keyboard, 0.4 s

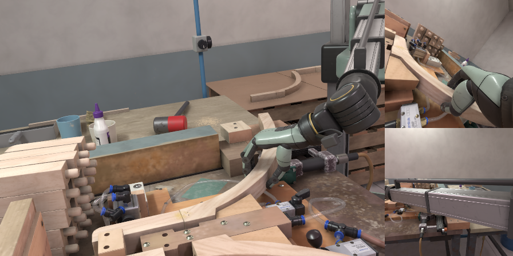R 102 366 726, -34 93 11, -81 -35 46, 29, tips 16 23 124, 22 67 125, 4 67 125, -13 69 121. Camera 416, -3 32 95, 99 10 0

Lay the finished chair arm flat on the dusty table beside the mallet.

> d4 r53 w6 x15
